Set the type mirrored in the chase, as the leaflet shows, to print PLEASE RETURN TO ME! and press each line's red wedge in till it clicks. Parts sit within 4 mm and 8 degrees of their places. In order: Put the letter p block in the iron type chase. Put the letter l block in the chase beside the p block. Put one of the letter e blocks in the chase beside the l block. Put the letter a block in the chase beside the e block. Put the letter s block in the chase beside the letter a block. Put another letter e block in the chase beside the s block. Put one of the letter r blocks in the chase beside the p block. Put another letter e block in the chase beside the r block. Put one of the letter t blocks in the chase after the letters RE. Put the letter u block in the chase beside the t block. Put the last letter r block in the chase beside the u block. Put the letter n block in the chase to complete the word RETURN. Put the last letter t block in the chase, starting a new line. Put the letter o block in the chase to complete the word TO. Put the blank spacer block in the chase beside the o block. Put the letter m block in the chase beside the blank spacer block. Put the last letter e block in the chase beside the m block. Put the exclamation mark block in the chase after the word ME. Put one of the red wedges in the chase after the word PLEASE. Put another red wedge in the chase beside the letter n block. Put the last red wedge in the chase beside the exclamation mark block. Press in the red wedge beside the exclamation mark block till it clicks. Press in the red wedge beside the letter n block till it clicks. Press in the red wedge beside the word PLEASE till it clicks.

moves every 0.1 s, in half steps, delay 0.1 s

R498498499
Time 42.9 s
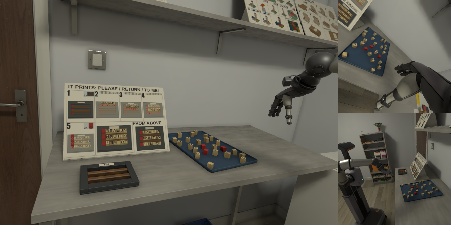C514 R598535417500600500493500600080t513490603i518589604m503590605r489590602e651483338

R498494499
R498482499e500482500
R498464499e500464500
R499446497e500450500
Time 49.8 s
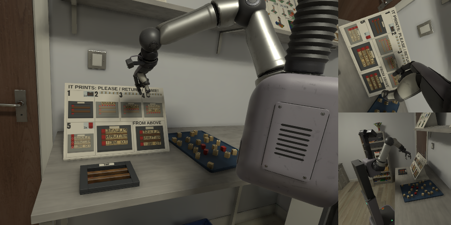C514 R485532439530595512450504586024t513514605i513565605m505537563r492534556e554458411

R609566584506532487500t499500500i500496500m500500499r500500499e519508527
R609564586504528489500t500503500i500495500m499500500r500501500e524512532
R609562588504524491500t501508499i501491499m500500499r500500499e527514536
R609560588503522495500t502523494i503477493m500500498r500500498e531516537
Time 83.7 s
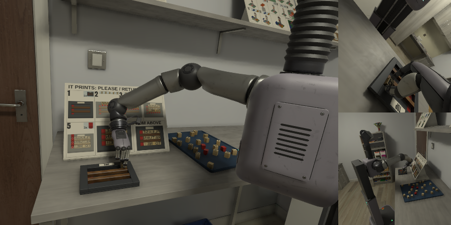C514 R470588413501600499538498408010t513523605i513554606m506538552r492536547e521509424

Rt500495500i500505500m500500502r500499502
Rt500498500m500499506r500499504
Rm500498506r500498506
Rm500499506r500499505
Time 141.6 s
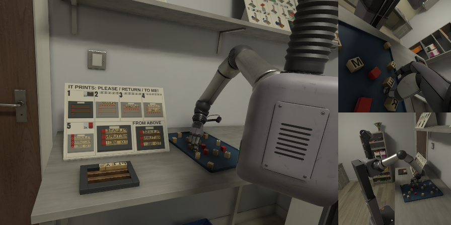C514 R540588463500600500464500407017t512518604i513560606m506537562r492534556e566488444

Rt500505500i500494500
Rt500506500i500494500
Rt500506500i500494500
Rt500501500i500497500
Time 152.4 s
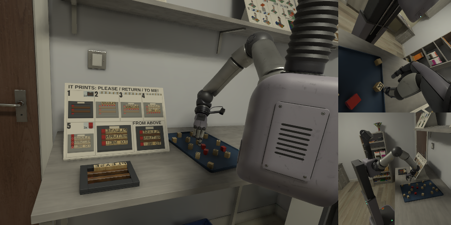C514 R541576449500600500474500403016t512520604i513560606m505537562r492534555e577477438

hold
hold
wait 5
R496520498t500499500i500501500
R496542498
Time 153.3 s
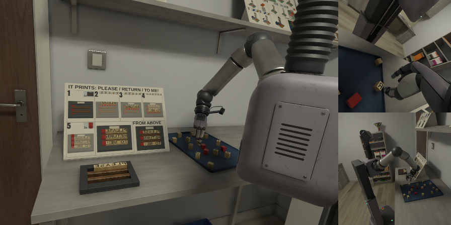C514 R540577449500600500474500404016t512520604i513560606m505537562r492534555e577477438

R498556499
R500552500
R501540498
R499528497
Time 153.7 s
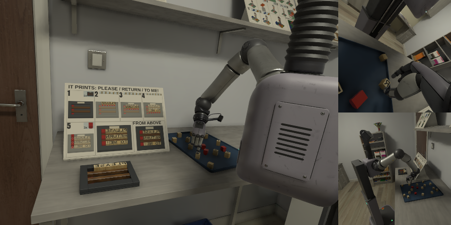C514 R540587449500600500474500404017t512519604i513561606m505537562r492534555e575483442

R499516497
R499508497
hold
hold
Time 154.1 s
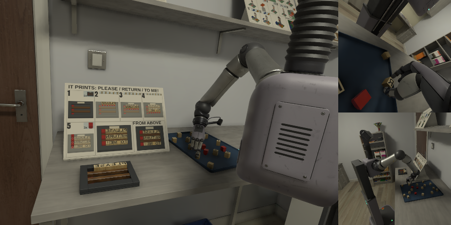C514 R540588449500600500474500404017t512519604i513561606m505537562r492534555e575485443

R499500497
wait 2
Rt501504500i500494500
Rt501505500i500493500
Rt500505500
Rt500504500i500493499
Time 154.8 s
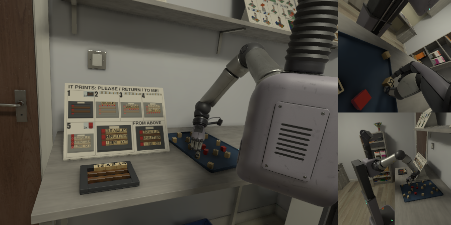C514 R540589449500600500474500404010t513523604i513555606m505537562r492534555e575485443

Rt500504500i501493500
Rt500501499i500497499
Rt501505498i501494498m500500499r500500499
Rt501510497i501490496m500500497r500500497
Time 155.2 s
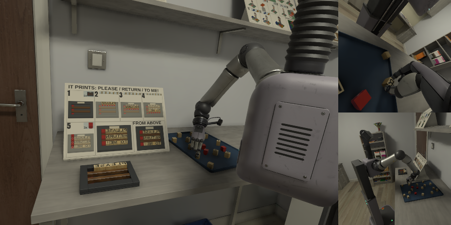C514 R540588449500600500474500404009t513523605i513553606m505537562r492534555e575485443

R500498500t501512497i501489496
R501488498t501512497m500500497
R501478498i502490497m500500497r500500498
R499464497r500500498e502476488
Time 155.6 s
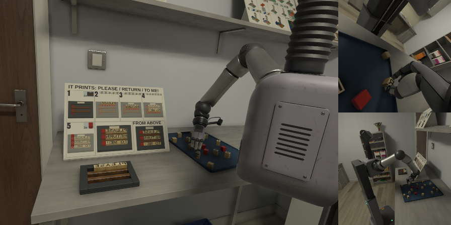C514 R540587449500600500474500404008t513524604i513552605m505537559r492534552e576484442

R493456496500504500500m500500497r500500498e501470482
R465454485503520499500
R429456475504540500500m500500498r500500498
R400462466505560498500m500500498
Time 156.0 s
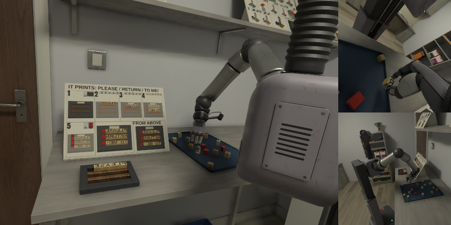C514 R537580448500600501467501406008t513524604i514552605m505537556r492534550e575478439

R385468461505572498500
R380474458503578499500m500500498r500501498
R382476457503582499500
R387480457500584500500
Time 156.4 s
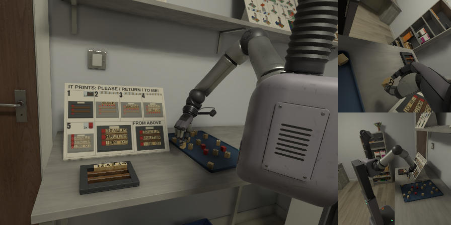C514 R514575441503600503426505433008t513524604i514552605m505537554r492535548e569473434

R392482455501584503500
R397484456500582504500m500501499r500501499
R402486454500582504500
R409488453499582506500
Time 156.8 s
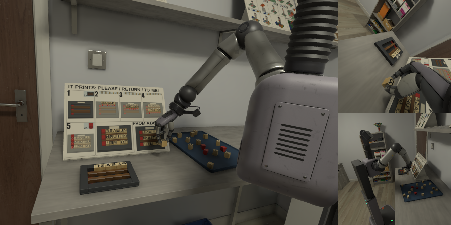C514 R498572434503600502404504471008t513524604i514552605m505538553r492535547e562470430

R417490451501582507500e465512502
R427492449501582510500e467524511
R436494450501580510500e454530509
R444498447503580511500e437528495
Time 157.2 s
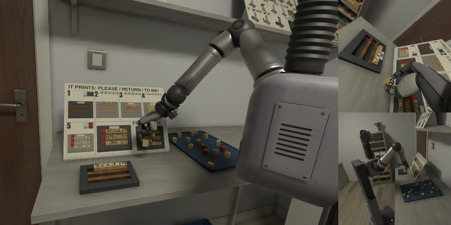C514 R483571426500600501402500521008t513524604i514552605m505538552r492536547e554472430

R448500445505580512500
R457506440507580513500
R467510439509578512500
R480518437510574510500
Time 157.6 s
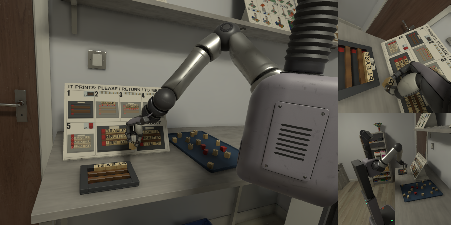C514 R474571416495600505424493565008t513524604i514552605m505538552r492536547e539476423

R489526440510568510500
R497540446510554507500
R502546458508540507500
R503538474505524503500
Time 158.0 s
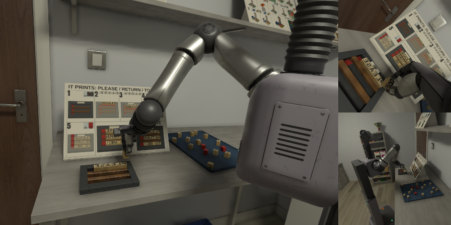C514 R472577407493599513455485588008t513524604i514552605m505538552r492536547e523482412

R502520488
R502508496
hold
R500500500502500501500
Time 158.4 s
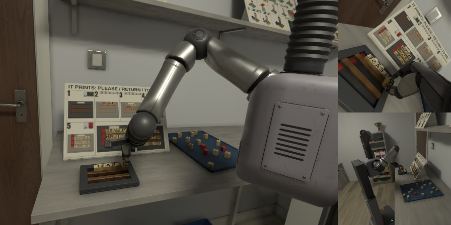C514 R473581405494599516462483591008t513524604i514552605m505538552r492536547e521485410

hold
hold
hold
hold
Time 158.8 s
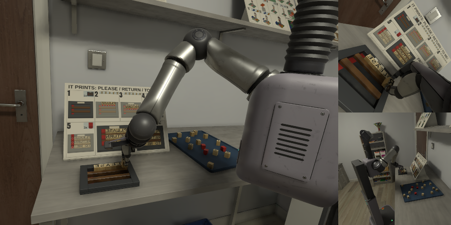C514 R472581405493598516462482591008t513524604i514552605m505538552r492536547e520485409

hold
hold
R503498499
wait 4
R501508498502504501500
R502516501504508502500
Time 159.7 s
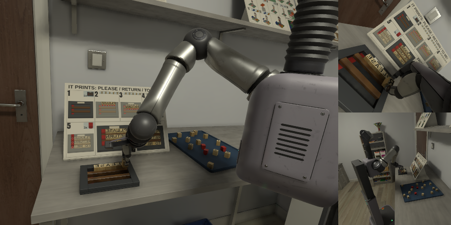C514 R473581405493598516463482591008t513524604i514552605m505538552r492536547e520485409

R502520501
R500520500502504501500
R501516498t502511497
R502512496
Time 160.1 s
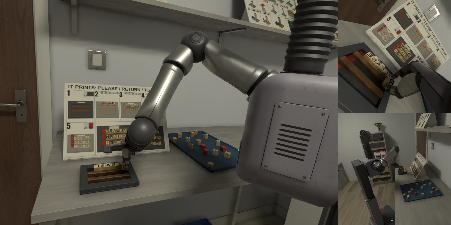C514 R473584405493598518466481592008t513524604i514552605m505538552r492536547e518488408

R502510496496500498500
R504508497493500496500
R504510502485500494500
R502512505478500490500
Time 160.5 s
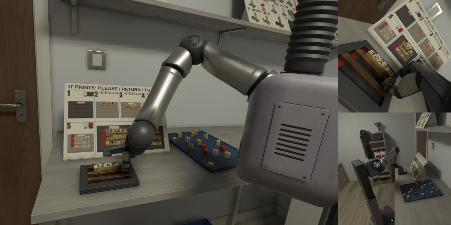C514 R473586405494599515466484593008t514524604i514552605m505538552r492536547e518489410

R501512507478500490500
R500510504483500493500
R501504503490500497500
hold
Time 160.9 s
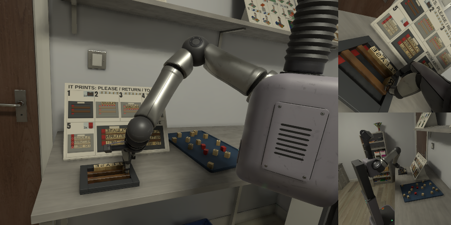C514 R473589406500600503465497594008t514524604i514552605m505538552r492536547e521490415

hold
hold
R501500498t500506499i500495499
Rt499500500i500499500
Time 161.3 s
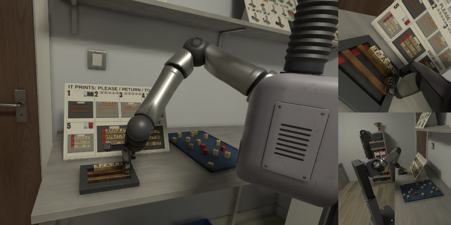C514 R473589406500600502465498594008t514524604i514552605m505538552r492536547e521490415

Rt500498500i500501500
R501498498t500497500i500502500
Rt500496500i500504500
hold
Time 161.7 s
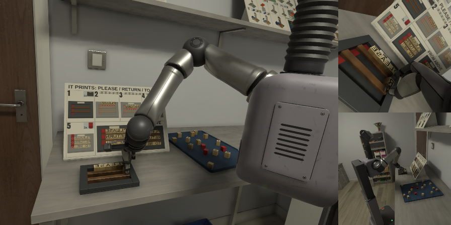C514 R473589406500600502465498594012t513522604i513554606m505538552r492536547e521490415

Rt500499500i500504500m500499502r500499501
Rr500499502
Ri500504500
Rr500500501
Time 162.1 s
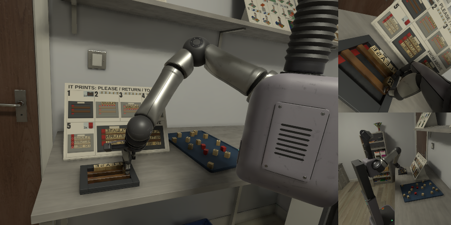C514 R474589406500600502465498594014t513520604i513557606m505537554r492535548e521490415

R501500498i500504500
R502500496
R502496496i500504500
R500492496
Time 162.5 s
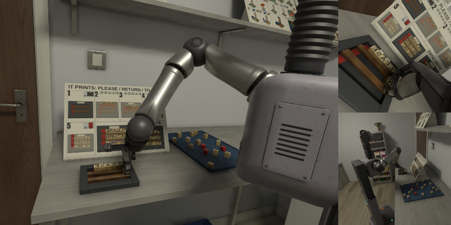C514 R474589405500600502465498594015t513520604i514558605m505537554r492535548e521490415

R499484497
R501474498
R517468511499500497500i500499500m500500502r500500502
R543464534500500496500m500500505r500499504
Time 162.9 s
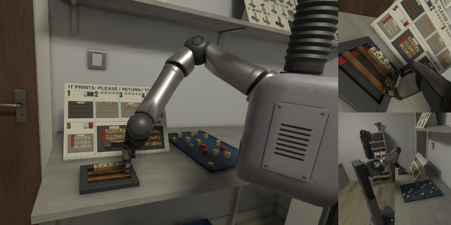C514 R474585405500600502465498594016t513520604i513561605m505537554r492535548e523487416

R570464560501500494500t499500500i499498500m500499506r500499505
R591468581503500490500m500500505r500499505
R603476592504500488500m500500503
R606482598502500488500m500500502e599472560
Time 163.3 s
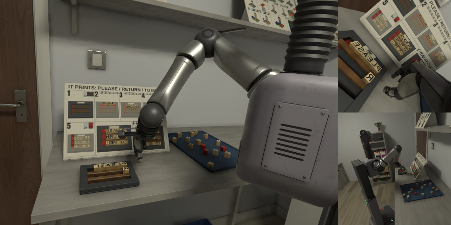C514 R486580417504600503465498594015t513520604i513560605m505537560r492534554e536479424

R604484602503500486500r500500501e606478557
R602486605503500486500m500500501
R600488609505500487500
R597490611505500487500
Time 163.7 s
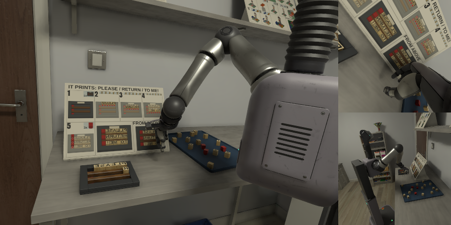C514 R507577438512599505465500594015t512520604i513559605m505536562r492534555e555476433

R593490614506500485500
R590492615506500485500
R587494617506500485500e577498505
R586496619506500485500e564500503
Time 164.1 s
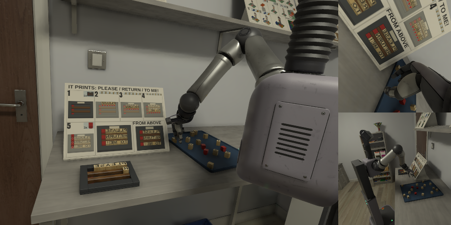C514 R524576459521598508464500593015t512520604i513559605m505537562r492534555e572474436

R581498614506500485500e546502502
R574498608506500485500e530502503
R562502595507500488500
R550506579506500489500
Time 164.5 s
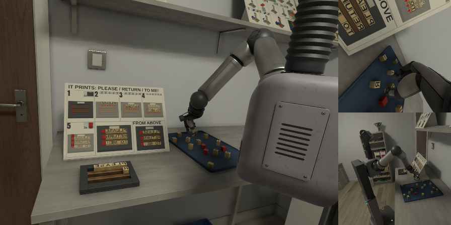C514 R538576479529595510464501593015t512520604i513559605m505537562r492534555e579475436

R536508556
R521506529
R508502511
hold
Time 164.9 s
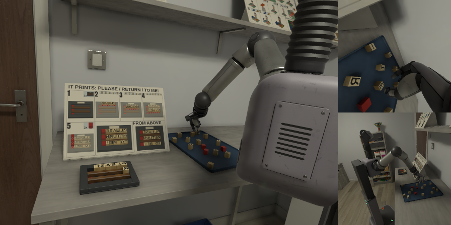C514 R542577486532594511464501593015t512520604i513559605m505537562r492534555e579476437

hold
hold
R499498497501500498500
hold
hold
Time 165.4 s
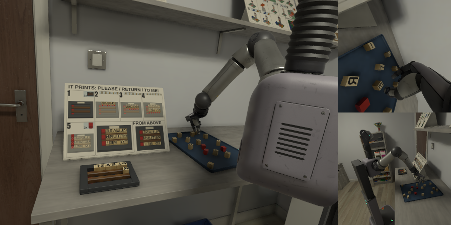C514 R543577487532594512464500593015t512520604i513559605m505537562r492534555e579476437

hold
hold
R506518501500502500500t500498500i500501500
R512536502
R516550504
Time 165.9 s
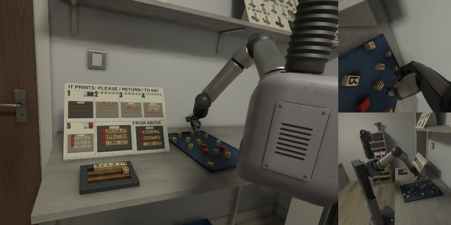C514 R543580487532594512465500594017t512519604i513560605m505537562r492534555e579478439

R516550504e512542525
R514538503
R509526500
R504514500502500501500
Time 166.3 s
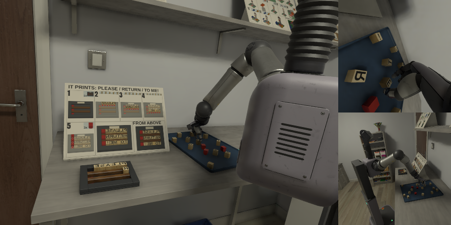C514 R546587488532594511465501594018t512518604i513560605m505537562r492534555e580484442

R501508498
hold
hold
hold
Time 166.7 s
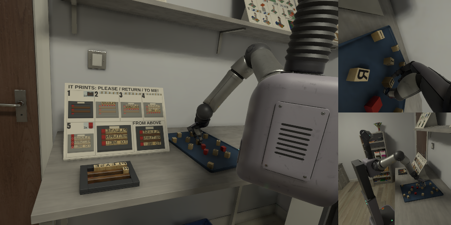C514 R546589488532594512465500594018t512518604i513560605m505537562r492534555e580485443

Rt500504500i500496500
Rt500505500i500495500
R500498500i500495500
Rt500504500i500495500
Rt500504500i500495500
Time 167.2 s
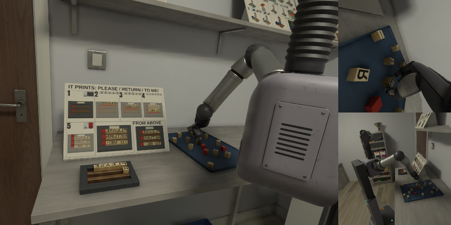C514 R546589488532594512465500594010t512523604i513555605m505537562r492534555e580485443

Ri500495500
Rt501500500i500498500
Rt501504499i501494498r500500499
Rt501509497i502490496m500500497r500500498
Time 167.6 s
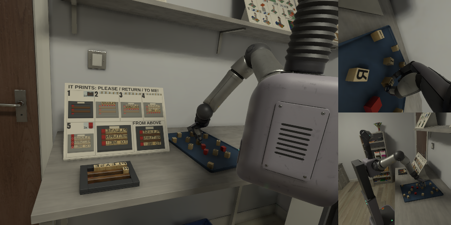C514 R546589488532594512465500594008t513524605i513553605m505537562r492534555e580485443

Rt501512496i502489496
R499498497r500500497
R499488497m500500497
R499478497r500500498
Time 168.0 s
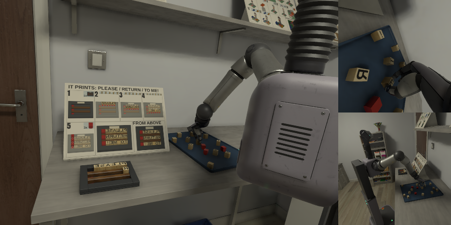C514 R546588488532594512465500594007t513524604i513552605m505537559r492534552e580485443

R499464497m500500497r500500498
R497456494500498500500
R478452470496482498500m500500497r500500498
R452452442492464493500e492454468
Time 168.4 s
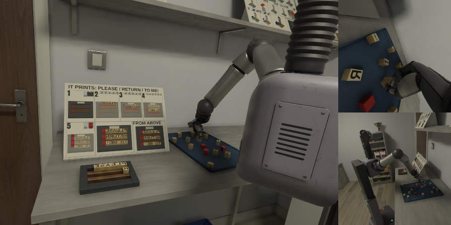C514 R545581487532594513462500593007t513525604i513552605m505537556r492534550e580479439

R428460415490444490500m500500498r500500498
R415470402489432487500
R409478394489426487500m500501498r500501498e465464472
R409484394491422488500e462470473
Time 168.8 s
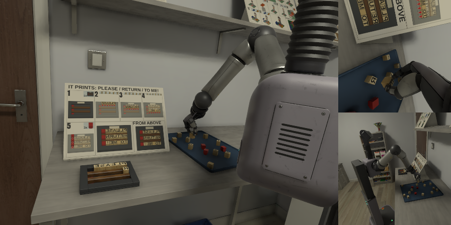C514 R531575471532593519431509572007t513525604i513552605m505537554r492534548e576471433

R413486396493422487500e460474474
R415488400495420488500
R418490403497420489500r500501500
R421492407497420489500
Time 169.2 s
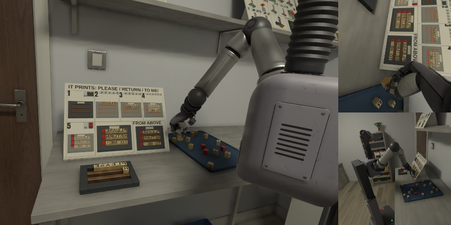C514 R516573454527591531406517531008t513525604i513552605m505538552r492535547e567467428

R426494410498422492500
R428496414499422493500
R433496418500420496500
R435496422500420496500
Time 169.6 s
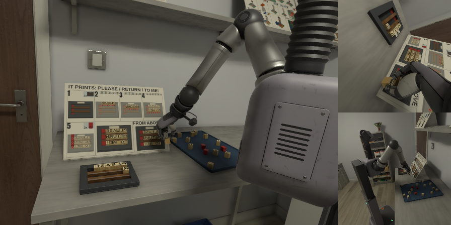C514 R503573439514590541404523484008t513525604i513552605m505538552r492536547e558464423

R438496426499420497500
R439498428499420497500
R441500432500420500500
R446502437500420500500
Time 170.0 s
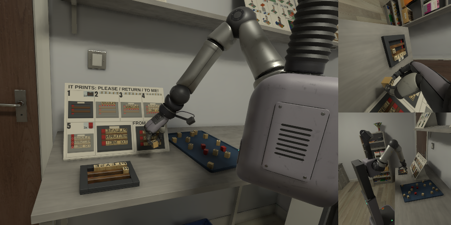C514 R491572426495590543424524440008t513525604i513552605m505538552r492536547e551465420

R448502440498420499500e465518502
R451502444497420501500e460522499
R452504447496422500500e458526502
R453506448496422500500e457532504
